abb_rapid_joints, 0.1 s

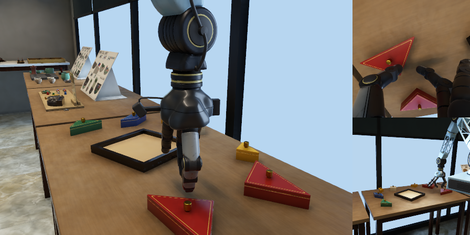R joints 40 43 10 117 -19 21 -66, 545 -308 81, 0 0 -100, 64 77 0, 33, tips 0 -34 175, 30 120 161, 0 23 177, -30 120 161. Torso joints 617. Camera 121 -668 346, 71 65 -26, 68 -74 0
MoveAbsJ [40.4,43.2,9.7,116.7,-18.6,21.2,-65.8], vmax, fine, tool0;
g_MoveTo 33.1;
Set_thumb [0.0,-33.9,175.1];
Set_index [30.3,120.2,161.0];
Set_middle [0.0,22.5,176.6];
Set_ring [-30.3,120.2,161.0];
Set_torso [616.7];

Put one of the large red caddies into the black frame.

MoveAbsJ [40.3,43.2,9.6,116.7,-18.7,21.2,-65.7], vmax, fine, tool0;
g_MoveTo 35.1;
Set_thumb [0.0,-30.1,175.7];
Set_index [30.3,124.9,156.4];
Set_middle [0.0,27.8,177.5];
Set_ring [-30.3,124.9,156.4];
